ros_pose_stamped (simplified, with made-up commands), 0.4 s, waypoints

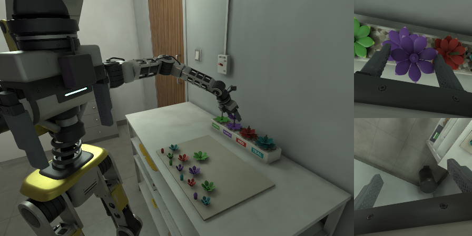R 348 -203 450, 0 0 -100, 0 100 0, 110. L 488 629 143, 38 38 -84, 71 -70 0, 73. Base. Camera 583 -373 583, -37 83 -41, 92 38 -5
right_pose: {position: {x: 0.3484, y: -0.2032, z: 0.4505}, orientation: {x: 0.000, y: 1.000, z: 0.001, w: 0.001}}
right_gripper: {position: 0.1100}
left_pose: {position: {x: 0.4883, y: 0.6289, z: 0.1427}, orientation: {x: -0.885, y: -0.371, z: -0.261, w: 0.107}}
left_gripper: {position: 0.0728}
base: {forward: 0.0000, left: 0.0000, turn_left: 0.000}

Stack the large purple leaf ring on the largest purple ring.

right_pose: {position: {x: 0.3485, y: -0.2033, z: 0.4504}, orientation: {x: 0.000, y: 1.000, z: 0.000, w: 0.000}}
left_pose: {position: {x: 0.4852, y: 0.6608, z: 0.1419}, orientation: {x: -0.877, y: -0.388, z: -0.259, w: 0.116}}
left_gripper: {position: 0.0688}
base: {forward: 0.0001, left: -0.0001, turn_left: 0.000}
